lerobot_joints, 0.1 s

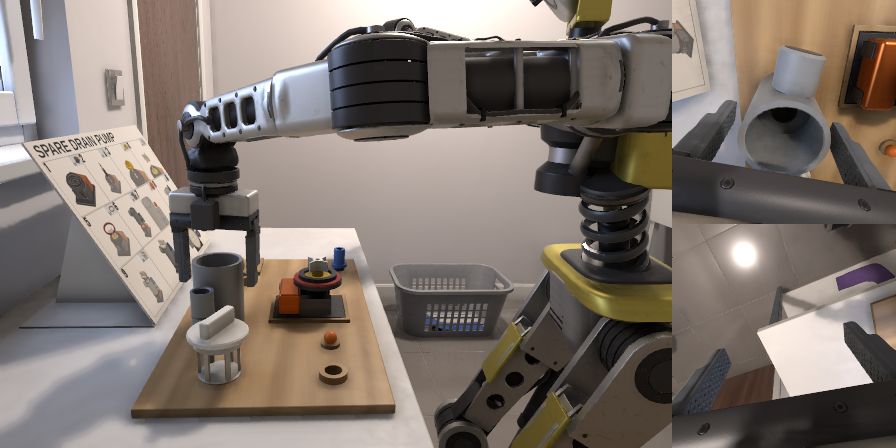R joints 10 104 7 125 -68 96 -144, 298 -358 1060, 0 0 -100, 0 100 0, 110. L joints 87 24 -98 68 91 -81 132, 546 144 884, 0 0 -100, -100 4 0, 88. Torso joints 399. Base. Camera 326 761 1130, 8 -96 -26, -100 -9 2
{"right_j1.pos": 10.3, "right_j2.pos": 103.8, "right_j3.pos": 7.5, "right_j4.pos": 125.2, "right_j5.pos": -68.4, "right_j6.pos": 96.4, "right_j7.pos": -143.9, "right_grip.pos": 100, "left_j1.pos": 87.5, "left_j2.pos": 24.4, "left_j3.pos": -98.0, "left_j4.pos": 68.5, "left_j5.pos": 91.3, "left_j6.pos": -80.9, "left_j7.pos": 131.6, "left_grip.pos": 80, "t1.pos": 399.4, "forward.pos": 0.0, "left.pos": 0.0, "turn_left.pos": 0.0}

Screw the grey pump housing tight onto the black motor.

{"right_j1.pos": 10.3, "right_j2.pos": 103.8, "right_j3.pos": 7.5, "right_j4.pos": 125.2, "right_j5.pos": -68.4, "right_j6.pos": 96.4, "right_j7.pos": -143.9, "right_grip.pos": 100, "left_j1.pos": 87.5, "left_j2.pos": 24.4, "left_j3.pos": -97.9, "left_j4.pos": 68.4, "left_j5.pos": 91.3, "left_j6.pos": -80.9, "left_j7.pos": 131.5, "left_grip.pos": 52, "t1.pos": 399.4, "forward.pos": 0.0, "left.pos": 0.0, "turn_left.pos": 0.0}
